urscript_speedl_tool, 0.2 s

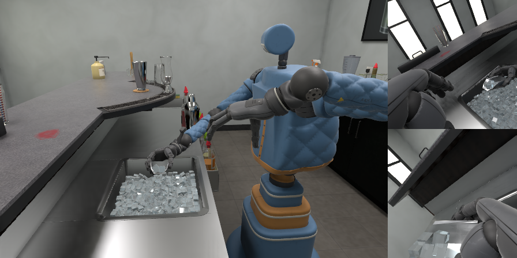R -137 466 856, 8 18 -98, -100 3 -8, 56, tips 13 12 123, 27 86 125, 6 84 124, -15 75 121. L 103 235 587, -19 94 28, 95 25 -19, 96, tips 17 13 122, 29 -106 123, 6 -107 125, -18 -107 121. Camera 1360, 0 34 94, 100 1 0

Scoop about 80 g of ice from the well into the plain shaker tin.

speedl(in_tool([0.059, -0.001, -0.002, 0.08, 0.57, 0.09]), a=5) # right
rq_move(145) # right
set_thumb([0.000, 0.000, 0.000]) # right
set_index([0.000, 0.000, 0.000]) # right
set_middle([0.000, 0.000, 0.000]) # right
set_ring([0.000, 0.000, 0.000]) # right
speedl(in_tool([0.000, 0.000, 0.000, 0.00, 0.00, 0.00]), a=5) # left
rq_move(0) # left
set_thumb([0.000, 0.000, 0.000]) # left
set_index([0.000, 0.000, 0.000]) # left
set_middle([0.000, 0.000, 0.000]) # left
set_ring([0.000, 0.000, 0.000]) # left
